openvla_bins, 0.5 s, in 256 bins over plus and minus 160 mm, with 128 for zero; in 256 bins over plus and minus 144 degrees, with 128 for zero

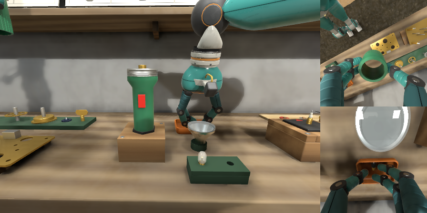R 94 41 374, 0 89 45, -100 0 -1, 13, tips 0 -21 146, 12 17 146, -12 3 143. L -240 -142 184, 0 97 24, -85 -12 51, 51, tips 0 34 145, 12 -34 147, -12 -33 147. Base. Head 0 14. Camera 154, 0 -97 -24

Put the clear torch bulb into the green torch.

127 109 120 128 128 128 49 128 128 128 128 129 128 128 141 131 128 128 128 128 128 128 72 128 128 128 128 128 128 128 128 128 128 128 128 128 128
